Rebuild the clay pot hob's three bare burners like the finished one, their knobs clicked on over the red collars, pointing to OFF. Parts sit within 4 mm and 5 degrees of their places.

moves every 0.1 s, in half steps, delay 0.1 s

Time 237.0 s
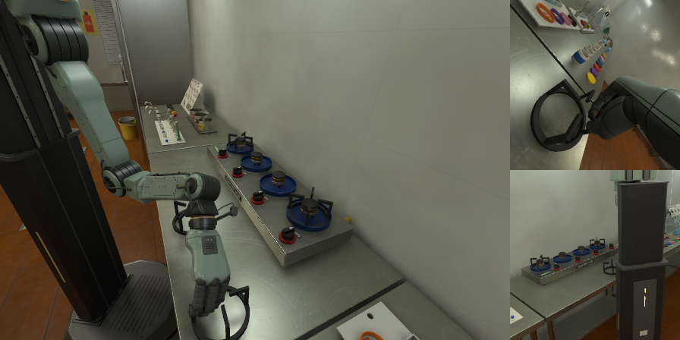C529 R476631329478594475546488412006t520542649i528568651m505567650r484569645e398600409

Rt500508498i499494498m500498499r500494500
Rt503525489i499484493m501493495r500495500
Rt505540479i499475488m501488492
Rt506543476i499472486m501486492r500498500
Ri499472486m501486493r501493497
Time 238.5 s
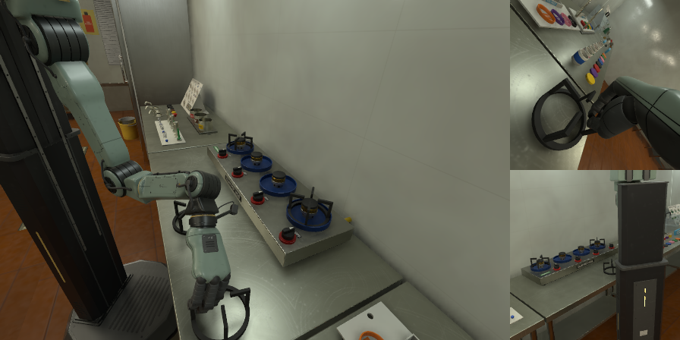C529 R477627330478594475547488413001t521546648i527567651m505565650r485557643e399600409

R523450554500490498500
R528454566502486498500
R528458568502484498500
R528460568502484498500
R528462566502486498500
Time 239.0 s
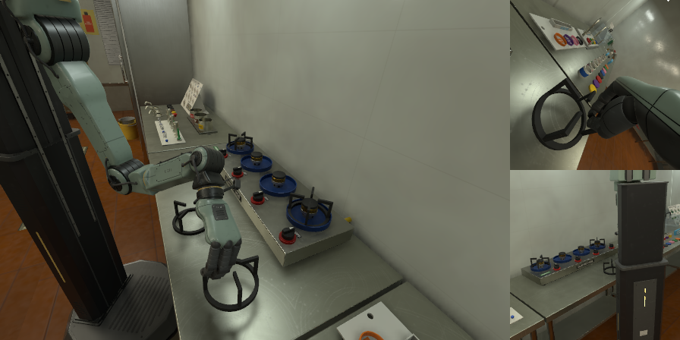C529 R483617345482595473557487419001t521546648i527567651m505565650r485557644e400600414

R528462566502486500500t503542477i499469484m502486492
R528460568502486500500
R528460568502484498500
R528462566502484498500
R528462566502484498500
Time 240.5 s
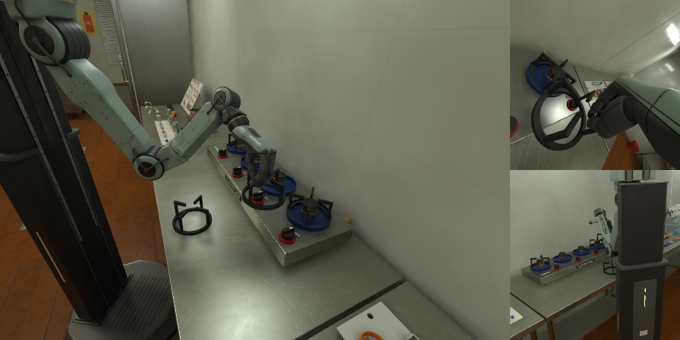C529 R507589401496595469586487451001t521546648i527567650m507565650r484558644e417593429

R528466568502486498500
R528470570502484500500
R528478570504484500500
R530484572504486498500
R530488574502486498500
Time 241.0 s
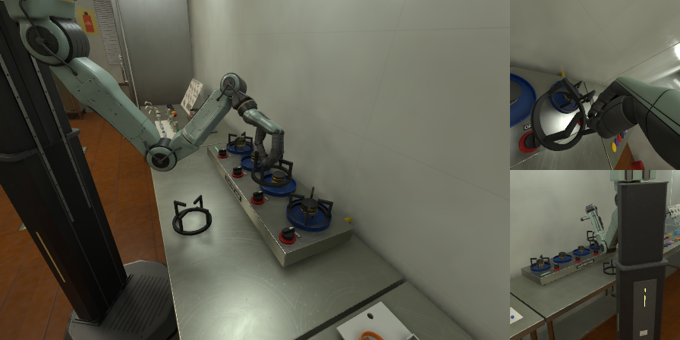C529 R517582422501595469593487464001t521546648i527567650m507565650r484558644e424588436

R528492574502484498500
R528492572504486498500
R525494562504488498500
R520496550502490498500
R515498539502492498500
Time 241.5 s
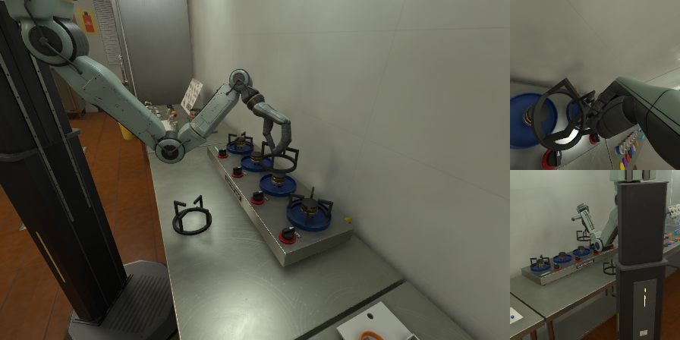C529 R525582440505595470596487476001t521546648i527567650m507565650r484558644e428585443

R513496531502494498500t502541477m500485491
R508496521502496500500
R503496514
R501496506504498498500
hold
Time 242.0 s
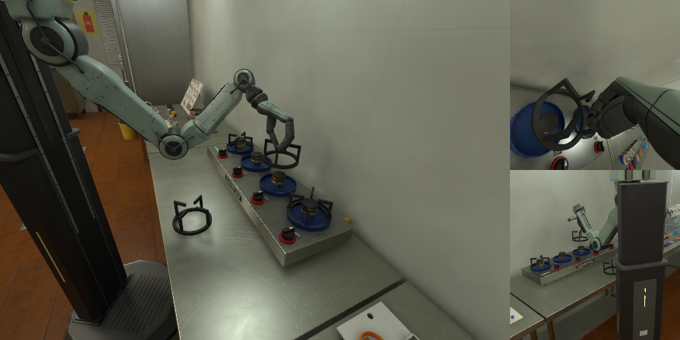C529 R527582446506595471597487479001t521546648i527567650m507565650r484558644e429584445

hold
hold
hold
R500502500
R500510498502498500500
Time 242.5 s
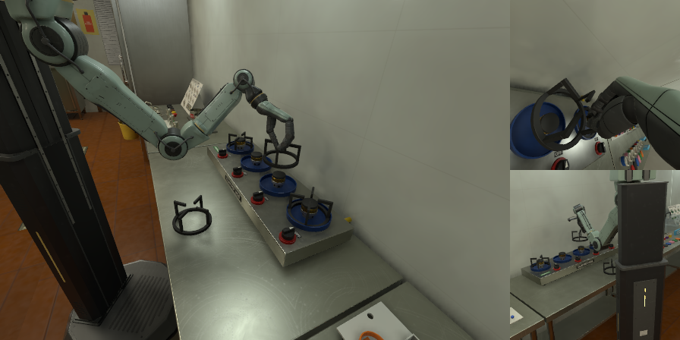C529 R527582446507595471597487479001t521546648i527567650m507565650r484558644e428584445

R498520498
R498528496502496500500
R498538498
R498546498502498498500
R498550500
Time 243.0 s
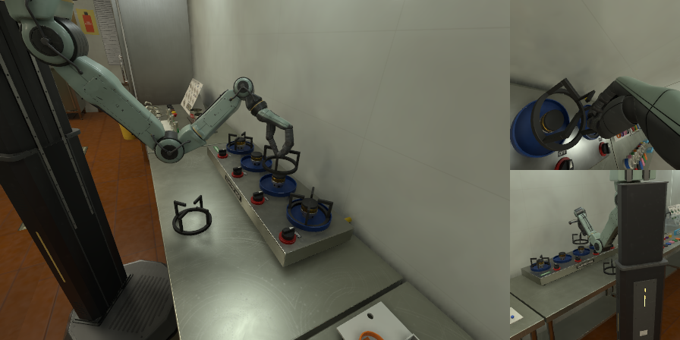C529 R527591445507596472598487482001t521546648i527567650m507565650r484558644e423588443

R498550498
R500544500t502541478m499484491r500502502
R500538500
R498524500
R498512500
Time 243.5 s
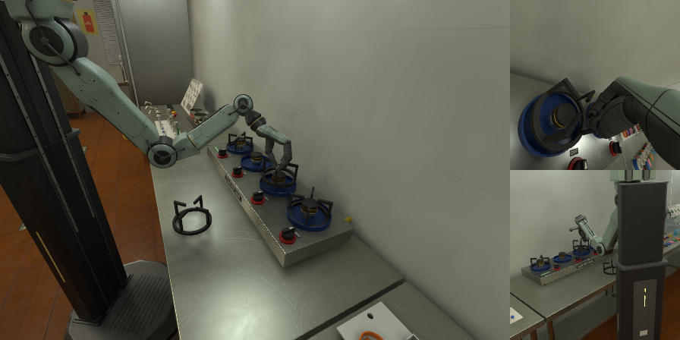C529 R527605445507596472598487482001t521546648i527567650m505565650r484558645e418591442

R498500500
hold
hold
hold
hold
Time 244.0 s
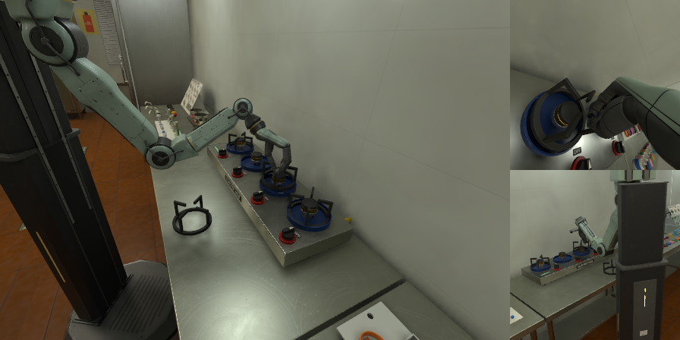C529 R527606445508596472597487482001t521546648i527567650m505565650r484558645e418592441

hold
hold
hold
R498498500
R498502498
R498508498
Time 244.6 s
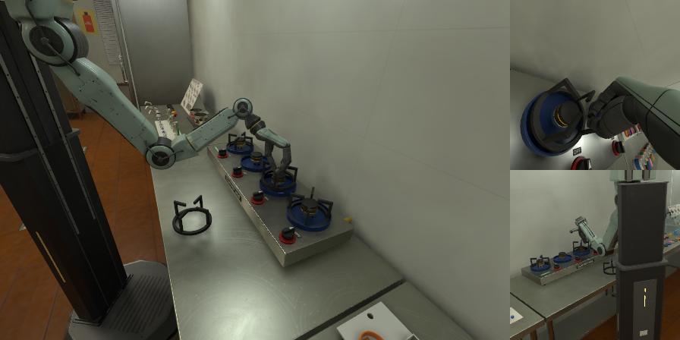C529 R527606445508596472597487482001t521546648i527567650m505565650r484558645e417592441

R498512500
R498518500t501541478i498469484m501485491
R498520500
R498512502498500500500
R499502506494500501500
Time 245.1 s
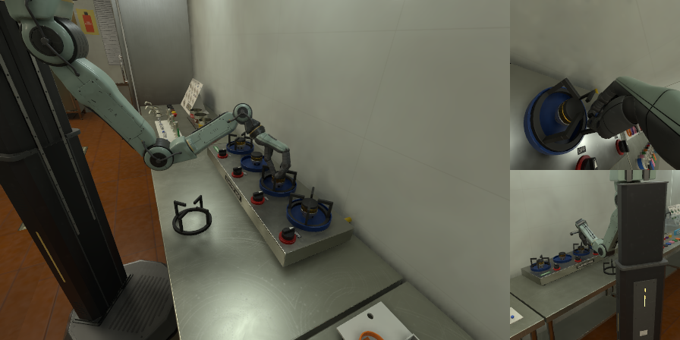C529 R527611445507595471598487482001t520546648i528567650m504565650r484558645e416593441

R499500508
R501500506498500498500
hold
R498500500500500500500
hold
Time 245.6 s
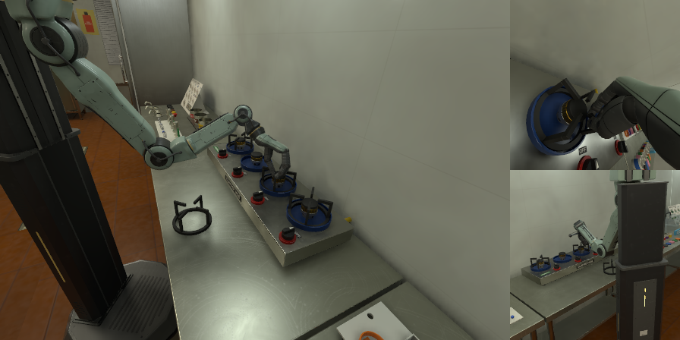C529 R527612446508594467597486483001t520546648i528567650m504565650r484558645e416593442

hold
hold
R500496500
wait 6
Rt500541478
R498500500500500500500t499530487i498478490m502489494
Rt499509497i500493497m501497498r500501500
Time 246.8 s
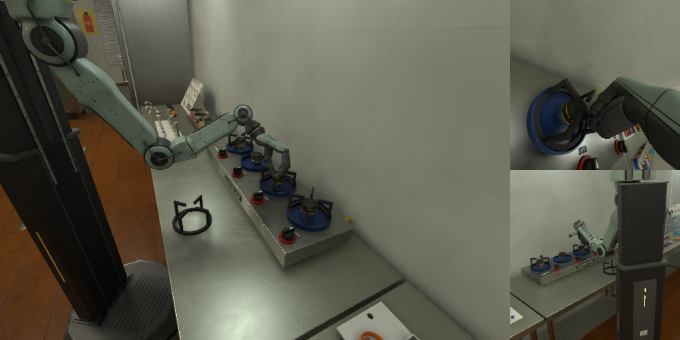C529 R527612446507594467598486483001t520546648i527567650m504565650r484559645e416593442

Rt501500500i502500500m499500500
Rt501500500i504501500m499501500
Rt500500499r500501500
R500500500t500500499i500500499m500501499r500502500
Rt500498499i500503499m500503499r500504500
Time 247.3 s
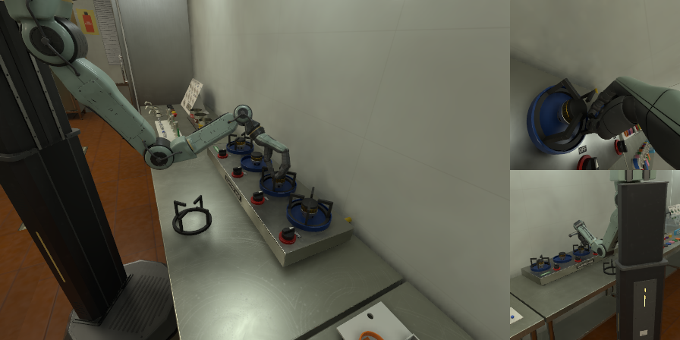C529 R527612446507594467598486483006t521543648i528569650m503567650r484560645e416593442

Rt499494500i500507500m501508500r500510501
Rt499492500i500507500m501508500r500511500
Rt499496501i500504500r500511500
Ri499501500m501502500
Rr500504501
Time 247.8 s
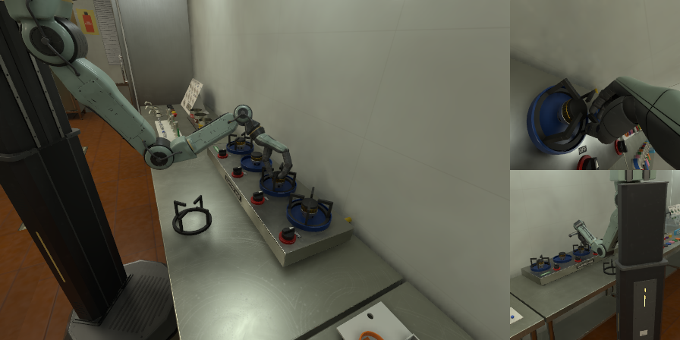C529 R527612446507594467598486483020t520536648i528576650m504575649r484574645e416593442

Ri500499500
hold
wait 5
R498484496t500498500i500503500m500503500r500503500
R493466489t500497500i500504500
R475458470500502500500r500503500
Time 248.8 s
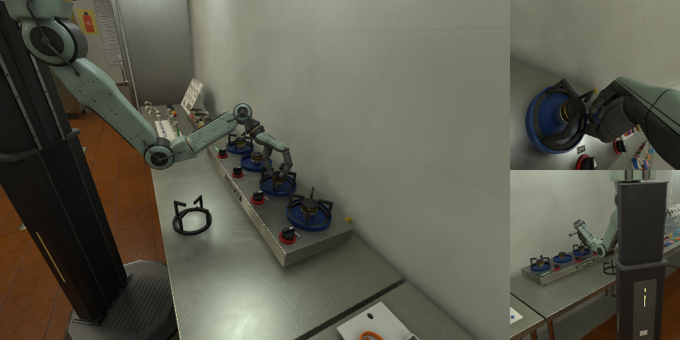C529 R526608445508594467598486483024t519535649i528578650m505578649r484578646e416592442

R456464452
R440482437500502502500
R434502427500504502500
R433516423500504502500
R433522425500506502500
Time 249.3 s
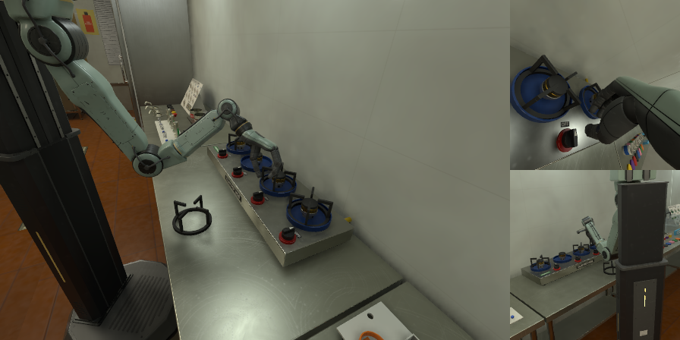C529 R510605427506594467597487480026t519534649i528579650m505578649r484580646e405599434

R433524425500506500500
R433524425500506500500
R433524425500508502500
R434526427500510502500
R434528427498510502500
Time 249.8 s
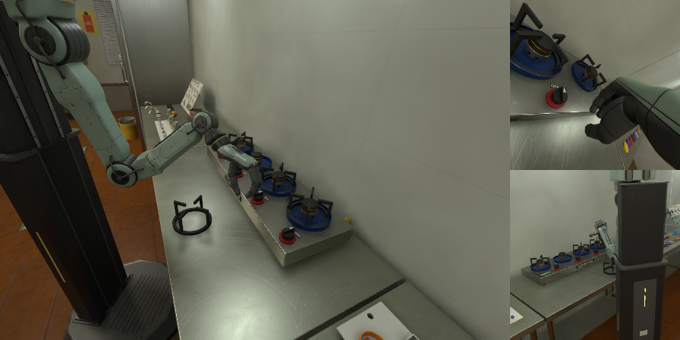C529 R490613405504595468595487473026t519534649i528579650m505578649r484580646e386605427

R436528429498510502500
R442526435500510500500
R451522444500510500500
R462518459500508502500
R476514472
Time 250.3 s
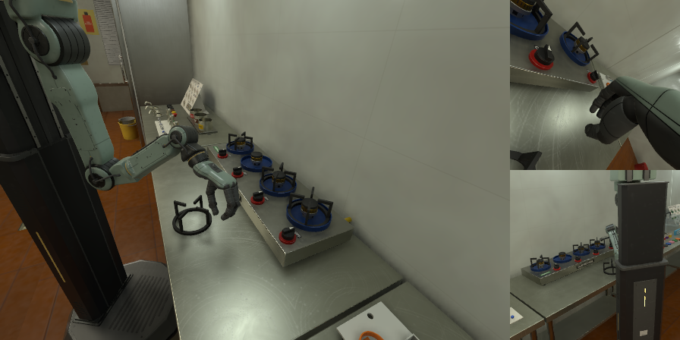C529 R477618390501595468593488465026t519533649i528579650m505578649r484580646e371606426

R489508485498502500500
hold
hold
hold
B497500502
B488500506
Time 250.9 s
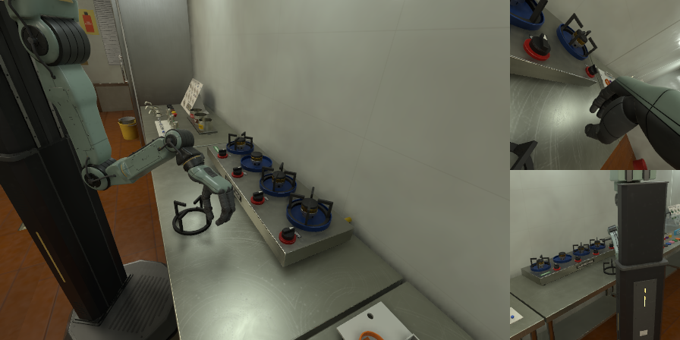C529 R475619388500595467593487465026t519533649i528579650m505578649r484580646e369607427

B475500513
B463499520
B454499525
R494496502 B449499525
B448499526
